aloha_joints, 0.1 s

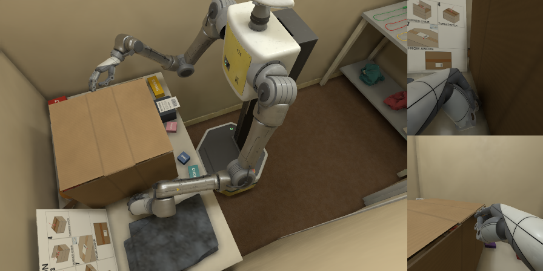R joints 22 13 5 118 46 -75 18, 661 -181 1046, 21 64 -74, 92 13 37, 12, tips 27 85 102, 30 118 131, 6 108 136, -12 120 129. L joints 17 22 -5 85 50 -53 21, 684 269 791, 7 -64 -77, -99 -11 0, 0, tips 22 -47 87, 20 -46 132, 6 -47 81, -11 -43 71. Torso joints 784. Base. Camera 510 638 1886, -19 -45 -87, -94 34 2
[0.292, 0.391, -0.088, 1.486, 0.875, -0.927, 0.364, 0.00, 0.022, -0.047, 0.087, 0.020, -0.046, 0.132, 0.006, -0.047, 0.081, -0.011, -0.043, 0.071, 0.383, 0.235, 0.091, 2.057, 0.799, -1.305, 0.310, 0.12, 0.027, 0.085, 0.102, 0.030, 0.118, 0.131, 0.006, 0.108, 0.136, -0.012, 0.120, 0.129, 0.784, 0.000, 0.000, 0.000]

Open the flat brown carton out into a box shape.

[0.290, 0.391, -0.086, 1.486, 0.885, -0.922, 0.359, 0.00, 0.023, -0.048, 0.087, 0.020, -0.044, 0.131, 0.006, -0.047, 0.081, -0.011, -0.043, 0.071, 0.365, 0.215, 0.084, 2.007, 0.928, -1.198, 0.194, 0.12, 0.027, 0.085, 0.103, 0.031, 0.119, 0.131, 0.006, 0.108, 0.136, -0.012, 0.120, 0.129, 0.784, 0.000, 0.000, 0.000]
